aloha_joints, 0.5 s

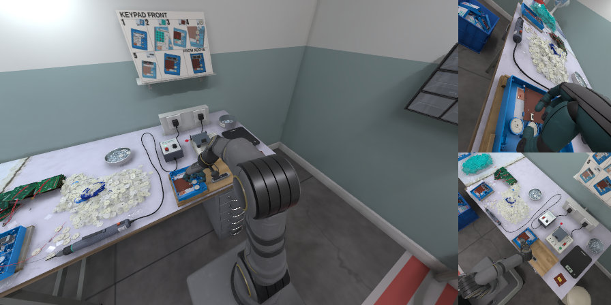R joints 3 6 -6 115 45 54 -95, 440 43 57, -1 0 -100, 50 87 0, 17, tips 13 19 90, 14 60 92, 5 37 61. Torso joints 339. Base. Head -29 41. Camera 13 118 580, 66 -37 -66, -49 -87 0
[0.059, 0.104, -0.107, 2.012, 0.785, 0.942, -1.662, 0.21, 0.013, 0.019, 0.090, 0.014, 0.060, 0.092, 0.005, 0.037, 0.061, 0.339, 0.000, 0.000, 0.000, -0.507, 0.715]

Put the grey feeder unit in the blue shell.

[0.059, 0.106, -0.107, 2.012, 0.786, 0.943, -1.663, 0.64, 0.015, -0.007, 0.104, 0.013, 0.086, 0.104, 0.005, 0.037, 0.062, 0.339, 0.000, 0.000, 0.000, -0.506, 0.715]
